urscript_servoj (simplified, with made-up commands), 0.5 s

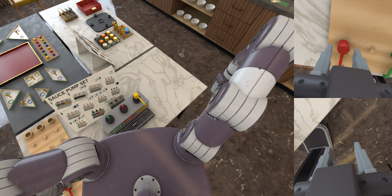R joints 45 23 25 99 0 34 -45, 330 -456 1070, -1 0 -100, 1 -100 0, 48. L joints 108 56 32 105 1 -12 -76, -25 441 836, 0 0 -100, 55 -84 0, 46. Torso joints 848. Base. Camera 3 -9 1704, 46 -7 -88, -15 -99 0
right: servoj([0.7794, 0.3939, 0.4377, 1.7197, -0.0035, 0.5957, -0.7861])
right: rq_move(123)
left: servoj([1.8933, 0.9769, 0.5582, 1.8254, 0.0101, -0.2149, -1.3242])
left: rq_move(130)
set_torso([0.848])
set_base([0.000, 0.000, 0.0000])

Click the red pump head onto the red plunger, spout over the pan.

left: servoj([1.8930, 1.0663, 0.5646, 1.7465, 0.0091, -0.2324, -1.3228])
set_base([0.000, 0.000, -0.0001])
